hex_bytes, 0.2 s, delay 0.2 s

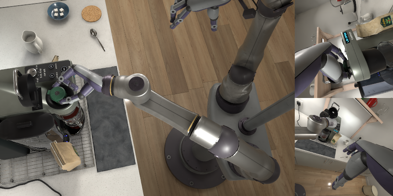R 186 653 484, 0 100 0, -99 0 11, 106, tips 16 -12 136, 28 115 137, 5 116 138, -18 116 134. L -219 766 298, -85 30 -44, 50 14 -85, 17, tips 16 -21 137, 25 -77 138, 6 -32 79, -11 -28 71. Camera 1099, 6 94 35, 100 -7 0

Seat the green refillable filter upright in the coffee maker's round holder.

8008008008008008000008008008008008008008008008008008008008067FC800800800800FA47F185A80D7FF7B880E800800800800800800
